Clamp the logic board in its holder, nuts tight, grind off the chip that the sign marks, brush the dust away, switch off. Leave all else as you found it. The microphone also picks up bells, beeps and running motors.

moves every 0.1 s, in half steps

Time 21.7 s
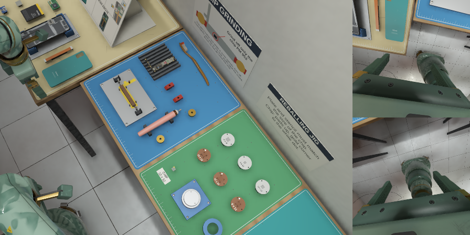C568 R429695270499600499551500414110e480633219 L402710365501600500551500414110e329649358

hold
B501500500
B503501500
R500500500 L500500500 B506502501
B509503501
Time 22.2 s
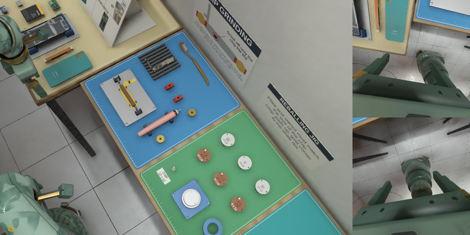C568 R429695271499600499551500414110e481633220 L402710366501600500552500414110e330649359

B512504501
B514504501
B517505502
B520506502
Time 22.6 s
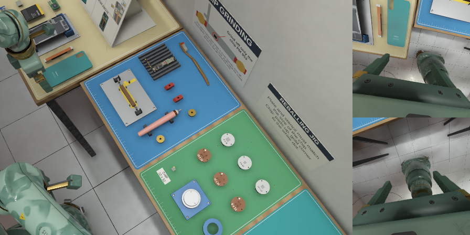C568 R433695276499600499551500414110e485633225 L406710371501600500552500415110e334649363

B522507502
B524508502
B526508502
B528508503
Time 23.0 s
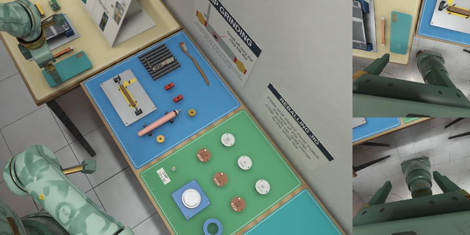C568 R440695284499600499552500415110e492633234 L412710379501600500552500415110e340649371

B530509503
B531510503
B531510503
B532510503
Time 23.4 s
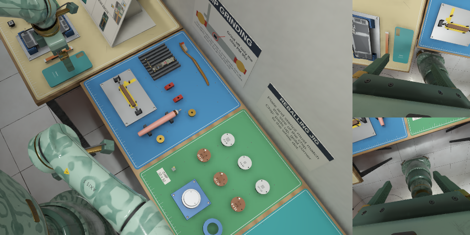C568 R449695295499600499553500415110e501633245 L420710389501600500553500415110e348649380

B532510503
B532510503
B532510503
B532510503
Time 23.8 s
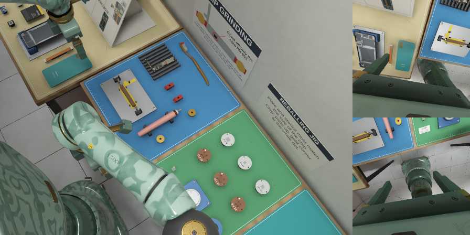C568 R457695306499600499553500416110e510633256 L428710400501600500554500416110e356649391

B531509503
B530509503
B529509503
B527508502
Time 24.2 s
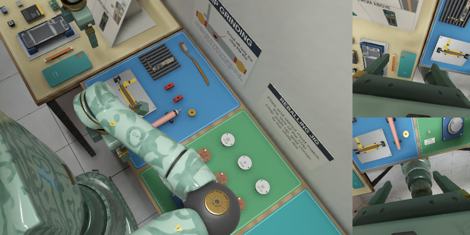C568 R466695316499600499554500416110e519633267 L435710411501600500555500416110e363649400

B525507502
B523507502
B521507502
B518506502
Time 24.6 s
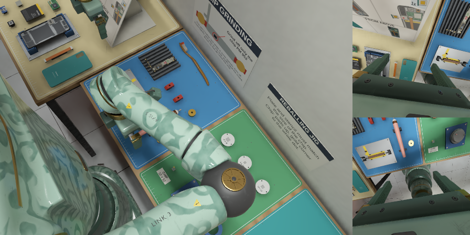C568 R472695324499600499555500416110e526633276 L441710419500600500555500417110e369649408

B516505502
B513504501
B510503501
L499498498 B507502500
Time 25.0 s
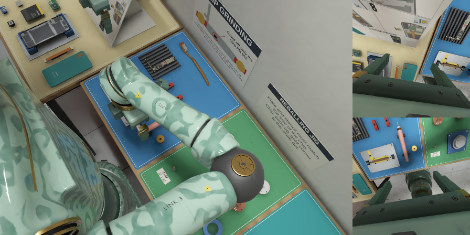C568 R476695329499600499555500417110e530633281 L444710423500600500555500417110e372649412

hold
B501500500
hold
hold
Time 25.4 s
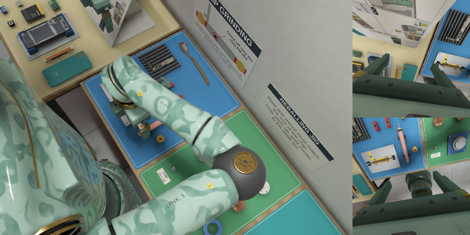C568 R476695330499600499555500417110e530633282 L445710424501600500555500417110e373649413

hold
hold
R499498498 L499498498
Re504504503 Le499504503
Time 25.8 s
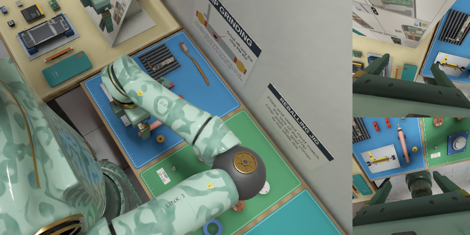C568 R476695330499600499555500417110e530633282 L445710424501600500555500417110e373649413

Re504508503 Le498508505
R500500500 L500500500
hold
hold
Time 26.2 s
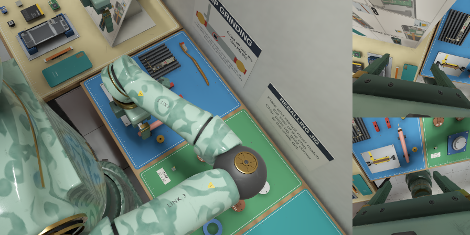C568 R476695330499600499555500417110e531634282 L445710424501600500555500417110e373650413

hold
hold
R523514480500524500489 L511500475500500500489
R548528459500552500474 L524500448500500500473
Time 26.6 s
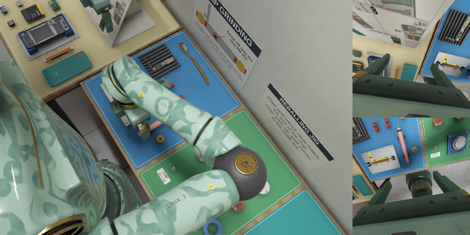C568 R478696329500600499550500413100e532635280 L445710422501600500556500417099e373650413

R569538443500572500500 L535500423
R576544435500580500485e533546395 L545502416500500500484
R580546433500584500500e526548385 L556512423
R581546432502586499485e514542385 L569522439500500500490
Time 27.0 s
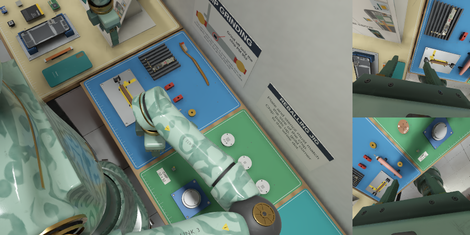C568 R493705316499600500496500400069e538644259 L455711406501600500556500417067e382658413

R581546432501586497500e505534385 L581532464
R579546431499586498486e496532390 L586540482500500500492
R577544437500582500500 L588544494
R572542440500576500494 L590546501500500500491
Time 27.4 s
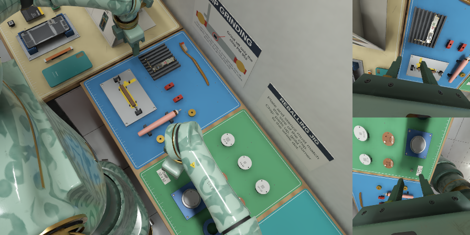C568 R510715302499600500439500421040e538651236 L472719401500600500556500417049e400668409

R556532453499560498500 L589546503
R539522467499542498500 L586546503500502500493
R521510484501522497500 L579546502
L567546502501500497500
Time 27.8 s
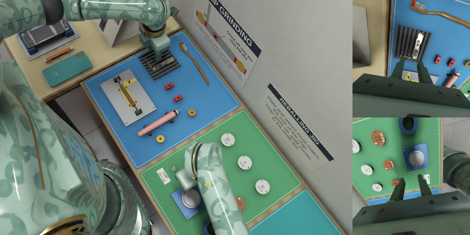C568 R519720295500600500416500445034e535652225 L490728401499600499555500416033e418674401

R500498500500500500500 L539544501
L515538503
L500524504
R497500499
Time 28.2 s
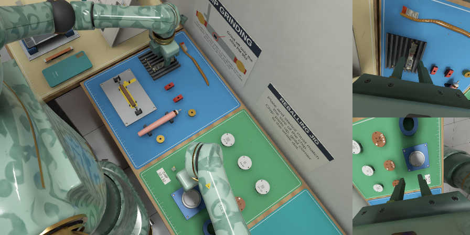C568 R519720295500600500416500445034e535652225 L496736401500600500555500417033e424676397

hold
hold
hold
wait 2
L500510500
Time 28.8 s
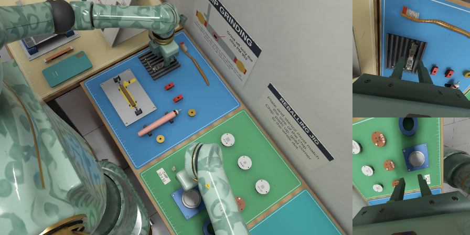C568 R519720295500600500416500445034e535652225 L496736402500600500555500417033e423676397

L503522501
L504524503
L504518503
L501510502
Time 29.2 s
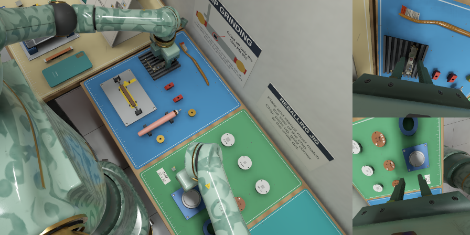C568 R519720295500600500416500445034e535652225 L497741402500600500555500417033e425677396

hold
hold
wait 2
L500504500
L500506500
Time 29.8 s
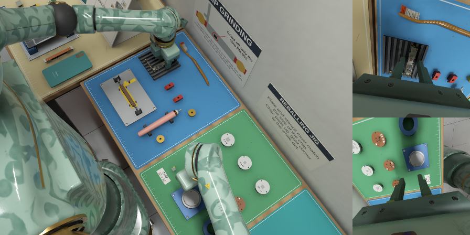C568 R519720295500600500416500445034e535652225 L497741402500600500555500417033e425677395

L499508498
L499506498
L499508498
hold
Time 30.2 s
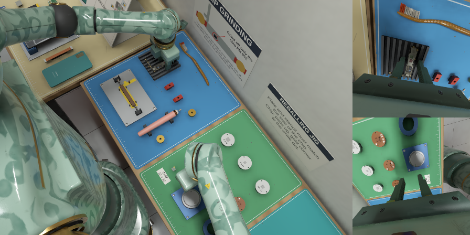C568 R519720295500600500416500445034e535652225 L497743402500600500555500417033e425678395

L500500500
hold
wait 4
L500500500500500500481
hold
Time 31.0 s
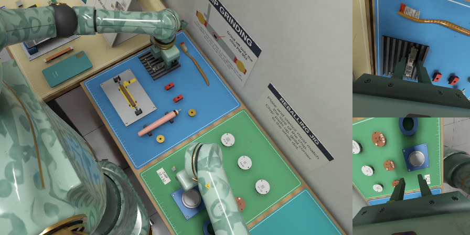C568 R519720295500600500416500445034e535652225 L497743402500600500555500417019e425678395

hold
L498498501
hold
hold
hold
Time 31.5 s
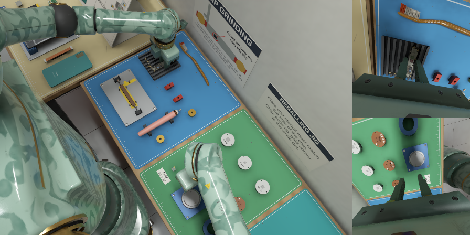C568 R519720295500600500416500445034e535652225 L497743402500600500555500417019e425678395

L499468498500502500500
L494442494500508500500
L480446477500532500500
L462470457500556500500
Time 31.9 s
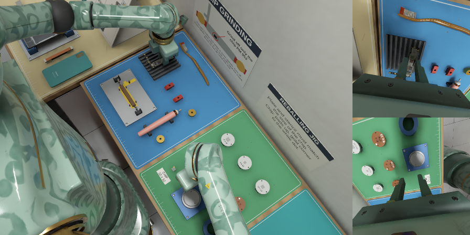C568 R519720295500600500416500445034e535652225 L495734400501600500547500412019e422676398

L452488447499570503500
L449496446499572503500
L448500444498574501500
L451500445498574501500
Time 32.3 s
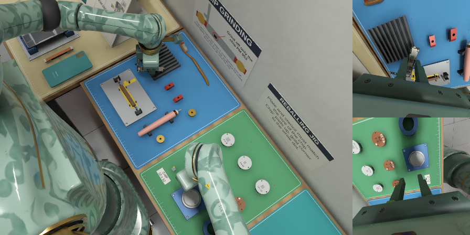C568 R519720295500600500416500445034e535652225 L485733389500600500498500400019e413677400

L451500445498574501500
L451500445498574501500
L451500445500574500500
L450500448500572500500
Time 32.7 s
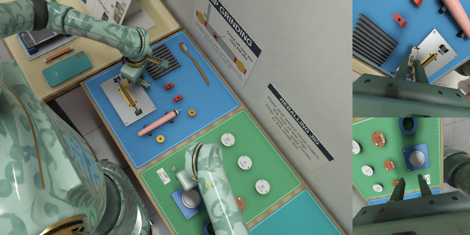C568 R519720295500600500416500445034e535652225 L475733378500600500447500415019e406678401

L454502450498568501500e475508496
L460508456499560503500
L475522471501538502500
L489532488500516500500
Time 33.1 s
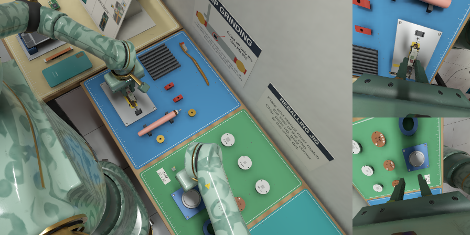C568 R519720295500600500416500445034e535652225 L467735369500600501417500444019e401680400

L498524497
hold
hold
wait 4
L500500500500498500500
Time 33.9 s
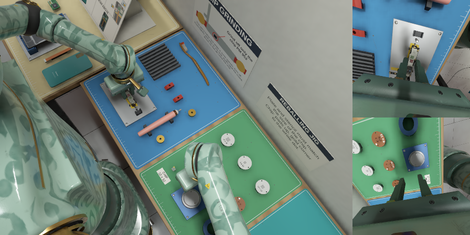C568 R519720295500600500416500445034e535652225 L467738369500600500416500445019e401681399

L498504501500494500500
L498508501
L498510501
L500510500
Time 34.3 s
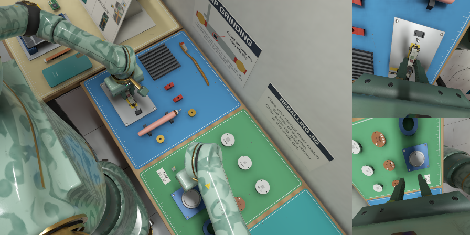C568 R519720295500600500416500445034e535653225 L467740369500600500418500443019e400681398

L500510500
hold
L500502500
hold
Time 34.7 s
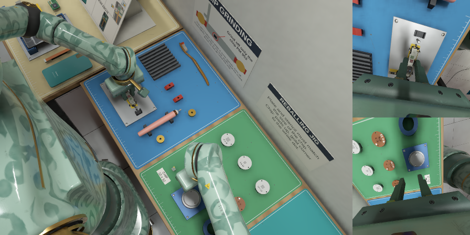C568 R519720295500600500416500445034e535653225 L467741369500600500418500443019e400682398

L500500500
hold
L500500500500498500512
hold
hold
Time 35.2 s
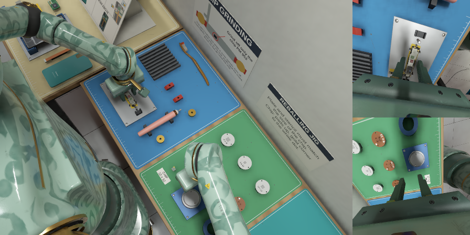C568 R519720295500600500416500445034e535653225 L467741369500600500418500442031e400682398

hold
L499484498
L500456500500502500500
L515444506500520500500
